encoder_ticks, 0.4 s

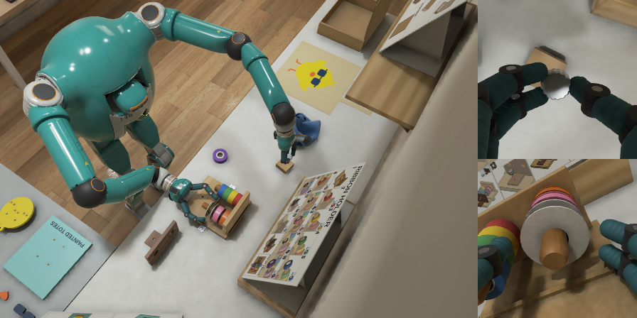R joints 86 39 -114 105 -25 -90 -115, 571 -92 65, 99 11 -6, 7 -91 -42, 72, tips 0 -46 145, 12 42 147, -12 43 147. L joints 98 43 -82 51 -92 76 -40, 679 233 111, 19 8 -98, 33 -94 -1, 15, tips 0 17 145, 12 -16 146, -12 -14 146. Torso joints 457. Base. Camera 974 -454 1298, -31 41 -86, 78 63 2
3024,2488,749,3246,1765,1026,736,72,0,-46,145,12,42,147,-12,43,147,3168,2539,1118,2634,996,2912,1591,15,0,17,145,12,-16,146,-12,-14,146,457,0,0,2048

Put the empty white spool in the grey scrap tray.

3029,2488,754,3228,1772,1048,739,42,0,-30,145,12,27,147,-12,27,147,3168,2539,1118,2633,996,2913,1591,1,0,5,139,12,-5,142,-12,-5,142,457,0,0,2048
